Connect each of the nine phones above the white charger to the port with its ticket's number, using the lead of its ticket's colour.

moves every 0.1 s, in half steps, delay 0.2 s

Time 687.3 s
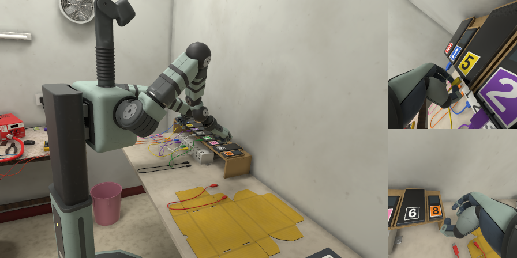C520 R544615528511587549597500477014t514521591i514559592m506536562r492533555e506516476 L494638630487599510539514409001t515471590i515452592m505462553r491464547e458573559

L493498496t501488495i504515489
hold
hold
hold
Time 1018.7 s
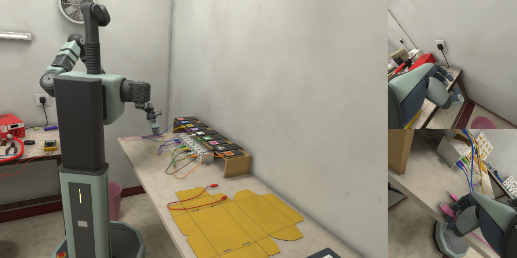C520 R450666660511599505541500409006t515525590i515552591m505536562r492534555e428581625 L331614675504587550600500493011t515477590i515444592m505463562r491466555e343519615

Rt500503499i500497498m500500497r500500497
hold
Rt501504499i501496499m500500497
Rm500500497r500500498
Rr500500498
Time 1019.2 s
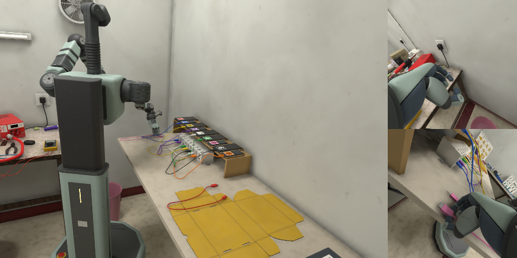C520 R450666660511599505541500409005t514525589i515551591m506536561r492534554e428581625 L331614675504587550600500493011t515477590i515444592m505463562r491466555e343519615

Rt500504499i500496499m500500497r500500498
Rr500500498
hold
Rm500500498r500500498
hold
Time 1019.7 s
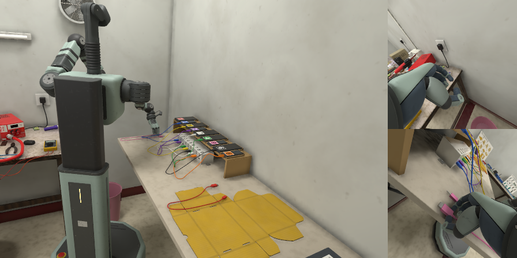C520 R450666660511599505541500409005t515526590i515550591m506536556r492534550e428581625 L331614675504587550600500493011t515477590i515444592m505463562r491466555e343519615

hold
R500488494t500507498i501493497m500501499r500501499
R497472492t501509497i502491496
R496460493500492500500t501509496m500501499
R493454492500482500500t501510496i502490495r500501499
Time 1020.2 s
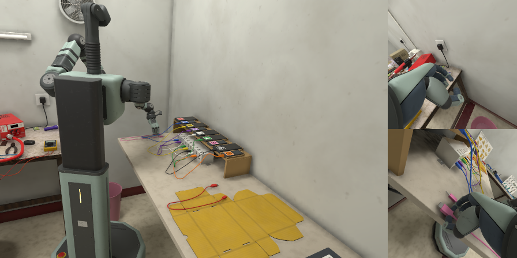C520 R450664659511599505541500409005t514526590i515550592m506537554r492535548e428580626 L332614675503587549600500493011t515477590i515444592m505463562r491466555e343519615

R488456489500472500500
R485460486500466500500
R482466485500466500500
R478468486500466500500
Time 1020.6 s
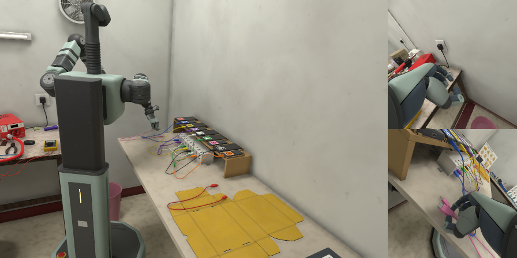C520 R448655658510599507555500417005t515526590i516550592m506538553r492536547e429568626 L332614675503587550600500493011t515477590i515444592m505463562r491466555e343519615

R476470485500464500500
R473472484500464500500
R473474482500466500500
R473476482500466500500
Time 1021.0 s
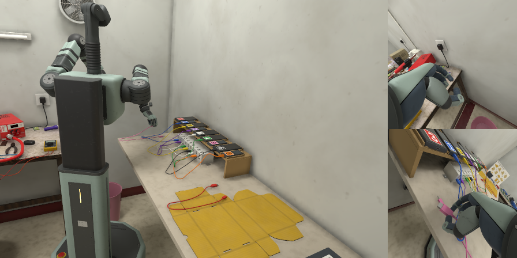C520 R443649656508599509576500435005t515526590i516550592m506538553r492536547e428555625 L332614675503587549600500493011t515477590i515444592m505463562r491466555e343519615

R473476484498466501500
R471478484498464501500
R471478483500464500500
R471478483500466500500
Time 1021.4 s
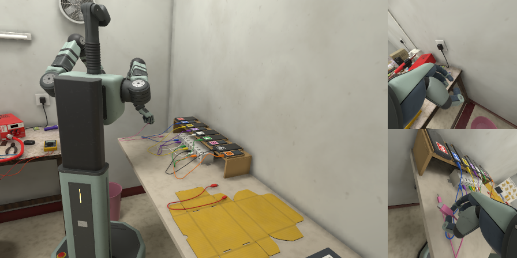C520 R437644653505599511590500457005t515526590i516550592m506538553r492536547e426546622 L331614675504587550600500493011t515477590i515444592m505463562r491466555e343519615

R471478483500466500500e499478490
R471480483500466500500e501480491
R473480484500466500500e501478489
R471478484500464500500e503482490
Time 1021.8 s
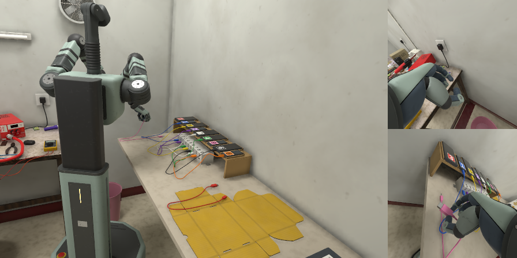C520 R430639649503599512599500483005t514526590i516550592m506538553r492536547e423539618 L331614675504587550600500493011t515477590i515444592m505463562r491466555e343519615

R471478484500464500500
R471478483500466500500
R471478483501466502500
R471478484500466500500
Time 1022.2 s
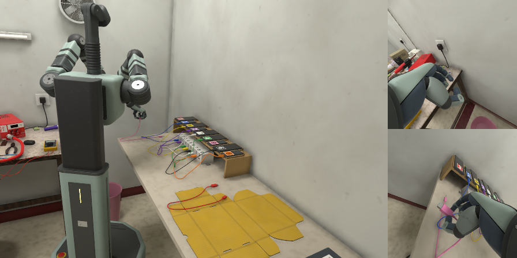C520 R424635647500599512600499507005t514526590i516550592m506538553r492536547e423534616 L331614675504587549600500493011t515477590i515444592m505463562r491466555e343519615

R471480484498466501500
R471480483498466501500
R473480484500466500500
R476482485500470500500
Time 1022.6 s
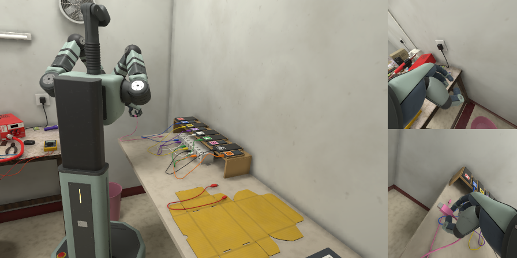C520 R416630643496599511593500536005t514526590i516550592m506538553r492536547e421528611 L331614675504587550600500493011t515477590i515444592m505463562r491466555e343519615

R484488491501482502500
hold
hold
hold
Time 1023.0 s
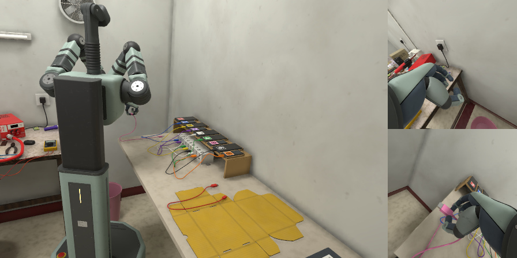C520 R412627641494599510586500552005t514526590i516550592m506538553r492536547e420523608 L331614675504587550600500493011t515477590i515444592m505463562r491466555e343519615

hold
Rt502510496
R501500497
hold
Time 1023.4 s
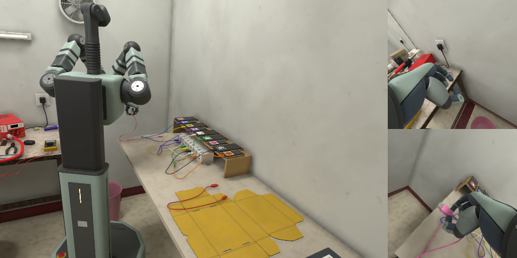C520 R412627641494599510586500552005t514526590i516550592m506538553r492536547e420523608 L331614675504587549600500493011t515477590i515444592m505463562r491466555e343519615

hold
hold
hold
Re511510513
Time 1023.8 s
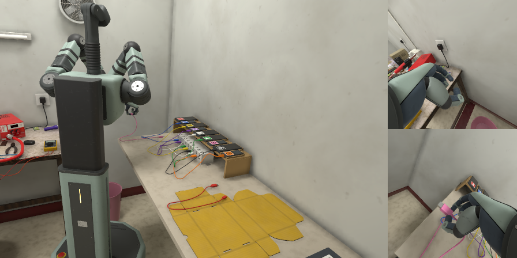C520 R412627641494599510586500552005t515526590i516550592m506538553r492536547e420523608 L331614675504587550600500493011t515477590i515444592m505463562r491466555e343519615

Re523518524
Re526522525
hold
hold
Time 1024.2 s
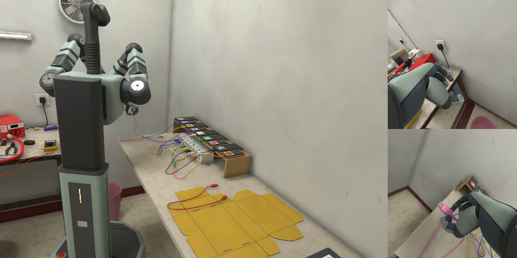C520 R412627641494599510586500552005t515526590i516550592m506538553r492536547e423525610 L331614675504587550600500493011t515477590i515444592m505463562r491466555e343519615

hold
hold
B499499496
B498499487
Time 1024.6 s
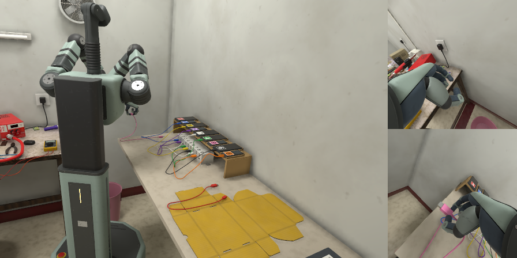C520 R412627641494599510586500552005t515526590i516550592m506538553r492536547e425527612 L331614675504587550600500493011t515477590i515444592m505463562r491466555e343519615

B496499476
B494498465
B492497455
B491497446
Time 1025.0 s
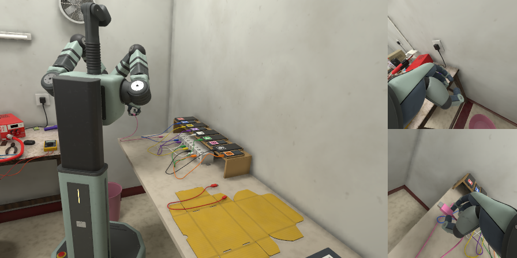C520 R417627638494599511588500547005t515526590i516550592m506538553r492536547e428527609 L339614677506587549599500488011t515477590i515444592m505463562r491466555e346519616

B490497438
B488496432
B487496427
B487496424
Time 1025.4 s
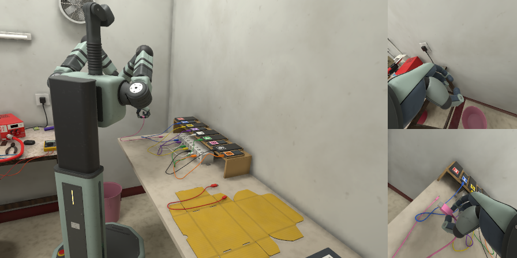C520 R435627627496599512595500531005t515526590i516550592m506538553r492536547e439527598 L364614679515587547596500471011t515477590i515444592m505463562r491466555e360519617

B487496423
B487496423
B488496425
B488496429
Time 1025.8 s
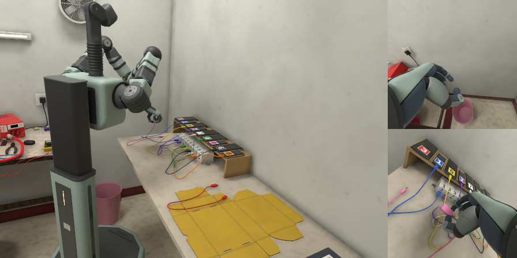C520 R453627610499599512599500511005t515526590i516550592m506538553r492536547e452527578 L394614675524587544588500452011t515477590i515444592m505463562r491466555e380519615

B489497435
B490497442
B492497450
B493498459
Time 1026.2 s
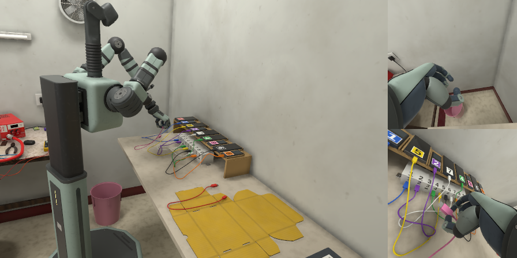C520 R468627588501599512599500489005t515526590i516550592m506538553r492536547e460527558 L425614665533587537575500434011t515477590i515444592m505463562r491466555e398519610

B495499470
B497499481
B499499492
hold
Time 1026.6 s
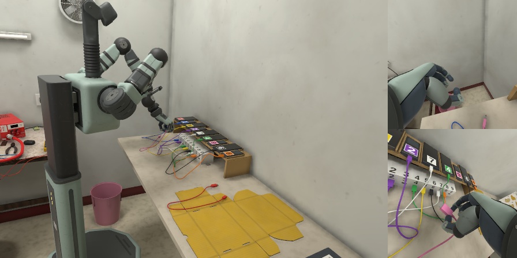C520 R475627574503599512597500476005t515526590i516550592m506538553r492536547e463527545 L442614656537587533566500425011t515477590i515444592m505463562r491466555e407519605

hold
B501500496
B506498483
B512495465
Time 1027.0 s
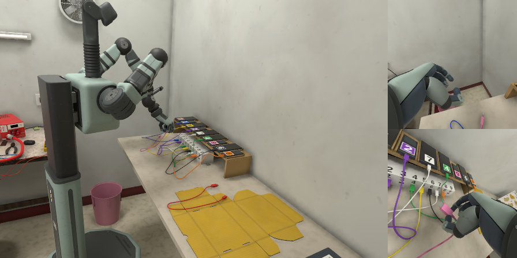C520 R475627573503599512597500475005t515526590i516550592m506538553r492536547e463527544 L443614655538587532565500424011t515477590i515444592m505463562r491466555e408519604

B517493450
B519493442
B519493443
B516494453
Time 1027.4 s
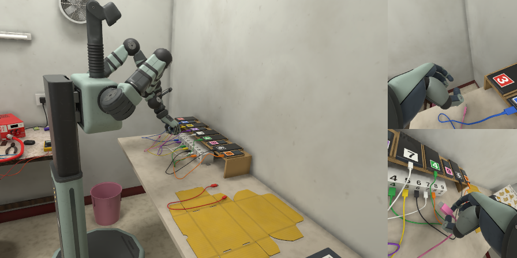C520 R486627564504599511593500464005t516526590i516550592m506538553r492536547e470527538 L464614649541587527556500417011t515477590i515444592m505463562r491466555e421520603

B511495468
B504498486
hold
hold
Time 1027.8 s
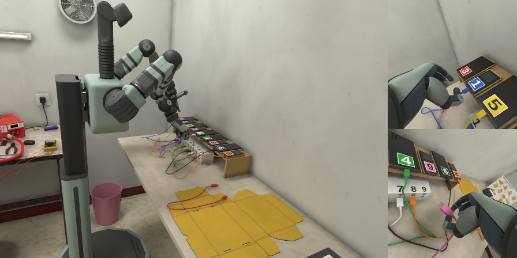C520 R498627552506599511588500452005t516526590i516550592m506538553r492536547e478526528 L487614640544587522545500411011t515477590i515444592m505463562r491466555e440519599

hold
hold
hold
hold
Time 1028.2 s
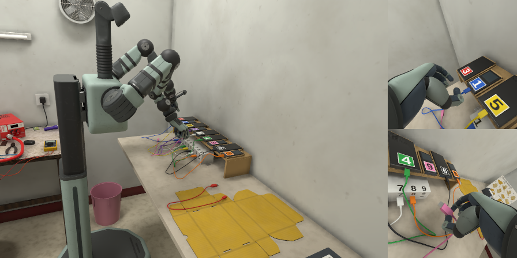C520 R497627553506599511588500452005t516526590i516550592m506538553r492536547e478527527 L485614640545587522545500411011t515477590i515444592m505463562r491466555e440519599

hold
hold
hold
hold
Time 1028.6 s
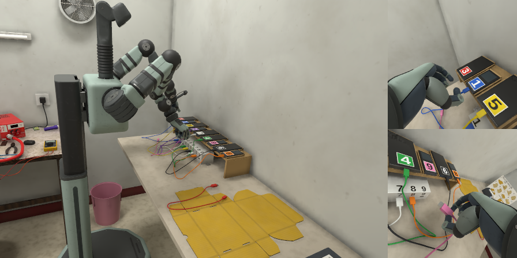C520 R497627553506599511588500452005t516526590i516550592m506538553r492536547e478527527 L486614640544587522545500411011t515477590i515444592m505463562r491466555e440519599

B500499495
B499498485
B498497475
B497497465
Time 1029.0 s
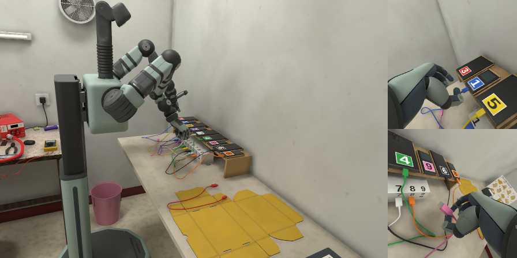C520 R497627553506599511588500452005t516526590i516550592m506538553r492536547e478527527 L487614640545587522545500410011t515477590i515444592m505463562r491466555e440519599

B496496456
B495494447
B494493440
B494493434
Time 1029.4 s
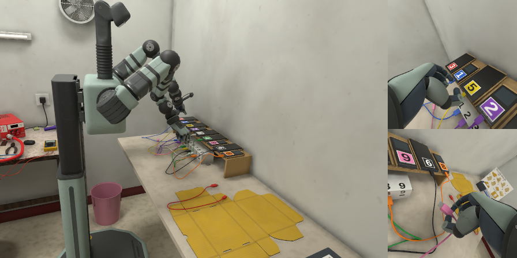C520 R500627538507599510581500442005t516526590i516550592m506538553r492536547e478527517 L500614626547587516533500406011t515477590i515444592m505463562r491466555e447519592

B494493429
B494492426
B493492423
B493492422
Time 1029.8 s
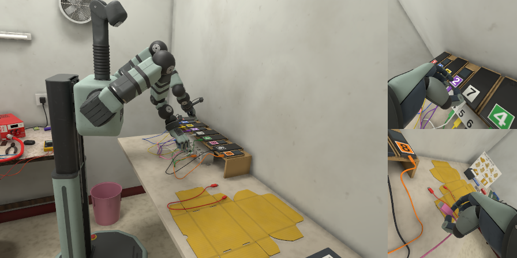C520 R499627512509599508567500426005t516526590i516550592m506538553r492536547e474527497 L517614598549587506513500401011t515477590i515444592m505463562r491466555e459519577

B493492422
B493492423
B493492426
B494492431
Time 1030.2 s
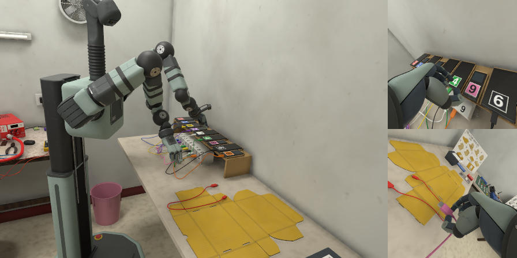C520 R492627484511599506548500412005t516526590i516550592m506538553r492536547e464527475 L530614563549587494489500401011t515477590i515444592m505463562r491466555e469519556

B495493437
B495494444
B495495452
B496496460
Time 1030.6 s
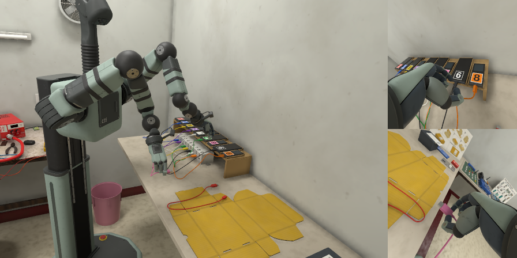C520 R481627460512599504529500404005t516526590i516550592m506538553r492536547e451527457 L534614530547587484469500405011t515477590i515444592m505463562r491466555e473519536

B498497469
B499498479
B499499490
hold
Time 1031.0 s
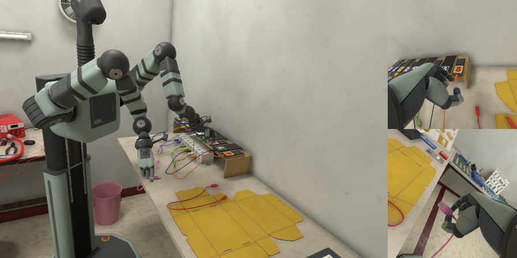C520 R473627449512599502518500402005t516526590i516550592m506538553r492536547e442527449 L534614512545587479458500409011t515477590i515444592m505463562r491466555e473519524

Ri502489494
hold
hold
hold
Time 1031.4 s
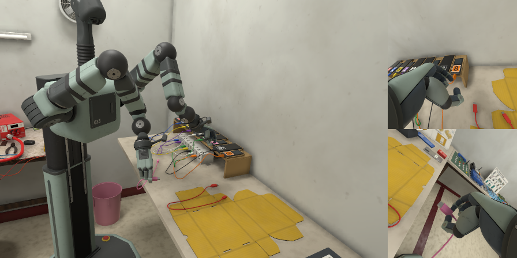C520 R472627449512599502517500401005t516526590i517550592m506538553r492536547e440527448 L534614511545587479457500410011t515477590i515444592m505463562r491466555e473519522

hold
hold
hold
B500500505
B500500512
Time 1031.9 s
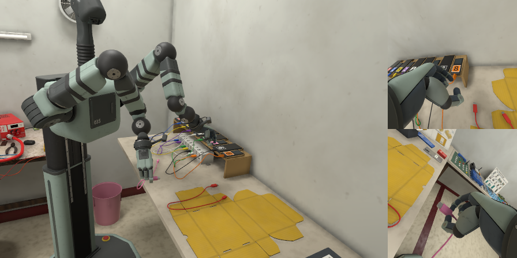C520 R472627449512599502517500401005t516526590i517550592m506538553r492536547e440527448 L534614511545587479457500410011t515477590i515444592m505463562r491466555e473519522

B500499520
B500499528
B500498536
B501498543
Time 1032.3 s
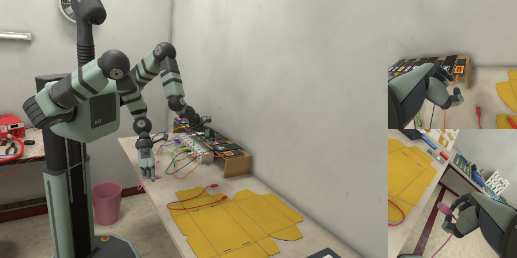C520 R473627451512599502519500402005t516526590i517550592m506538553r492536547e442527449 L534614514545587480459500409011t515477590i515444592m505463562r491466555e473519525

B501498549
B501498555
B500498561
B500498567
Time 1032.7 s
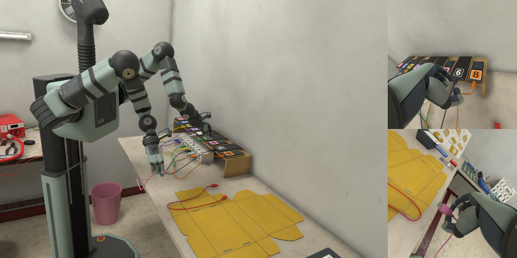C520 R481627462512599504532500405005t516526590i517550592m506538553r492536547e449527456 L531614534548587486472500404011t515477590i515444592m505463562r491466555e470519535

B501497571
B501497574
B501497577
B501497580
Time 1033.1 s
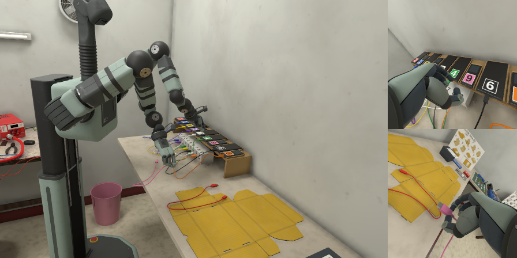C520 R487627478511599506548500412005t516526590i517550592m506538553r492536547e459527469 L525614557549587495489500401011t515477590i515444592m505463562r491466555e463519550

B501497581
B500497582
B500497582
B501497581
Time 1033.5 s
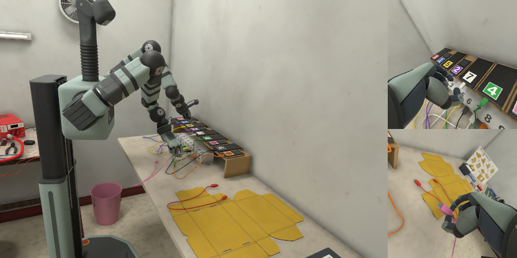C520 R492627505509599509570500429005t516526590i517550592m506538553r492536547e466527486 L507614591549587508517500401011t515477590i515444592m505463562r491466555e450519566

B501497579
B501497576
B501497573
B500497569
